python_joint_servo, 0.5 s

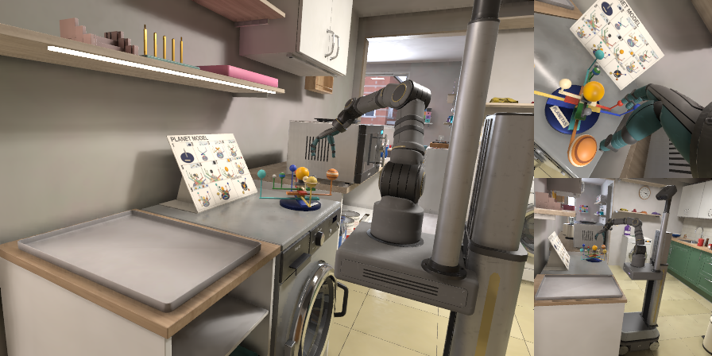R joints 94 24 49 85 14 58 -62, 393 -334 213, 0 0 -100, 100 8 0, 72, tips 12 -3 105, 17 82 105, 3 81 106. Torso joints 525. Base. Camera -14 936 348, 45 -87 -18, -88 -47 5
arm.servo_j([1.647, 0.418, 0.853, 1.478, 0.249, 1.011, -1.076])
arm.gripper.move(0.072)
arm.move_thumb(0.012, -0.003, 0.105)
arm.move_index(0.017, 0.082, 0.105)
arm.move_middle(0.003, 0.081, 0.106)
torso.move(0.525)
base.move(0.000, 0.000, 0.000)

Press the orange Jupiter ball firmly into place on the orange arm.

arm.servo_j([1.397, 0.559, 0.812, 1.171, 0.114, 1.151, -0.952])
arm.gripper.move(0.080)
arm.move_thumb(0.012, -0.010, 0.103)
arm.move_index(0.017, 0.089, 0.104)
arm.move_middle(0.003, 0.089, 0.106)
